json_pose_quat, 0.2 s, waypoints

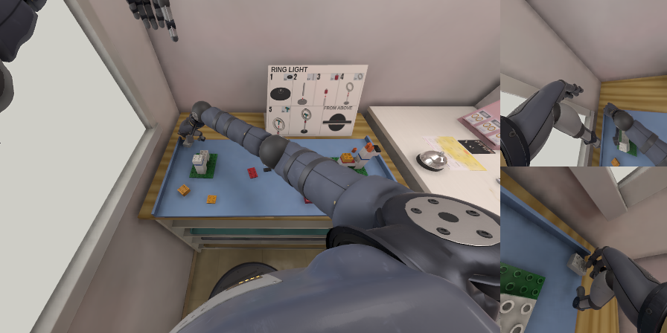R 740 -18 884, 21 -16 -97, 62 79 0, 27, tips 16 18 106, 16 76 108, 6 44 74, -10 40 66, -22 39 59. L 649 -45 1311, 0 0 -100, -98 -18 0, 96, tips 15 12 123, 21 -106 124, 4 -106 125, -13 -107 122, -28 -104 102. Head -24 53. Camera 118 -30 1429, 55 -24 -80, -40 -92 0
{"right": {"position": [0.740, -0.018, 0.884], "rotation": [0.124, 0.325, 0.937, -0.042], "gripper": 0.027, "thumb": [0.016, 0.018, 0.106], "index": [0.016, 0.076, 0.108], "middle": [0.006, 0.044, 0.074], "ring": [-0.010, 0.040, 0.066], "little": [-0.022, 0.039, 0.059]}, "left": {"position": [0.649, -0.045, 1.311], "rotation": [0.001, -0.767, 0.641, -0.001], "gripper": 0.096, "thumb": [0.015, 0.012, 0.123], "index": [0.021, -0.106, 0.124], "middle": [0.004, -0.106, 0.125], "ring": [-0.013, -0.107, 0.122], "little": [-0.028, -0.104, 0.102]}, "head": [-0.411, 0.928]}

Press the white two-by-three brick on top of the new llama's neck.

{"right": {"position": [0.739, -0.020, 0.879], "thumb": [0.016, 0.018, 0.107], "index": [0.016, 0.076, 0.107], "little": [-0.021, 0.039, 0.059]}}
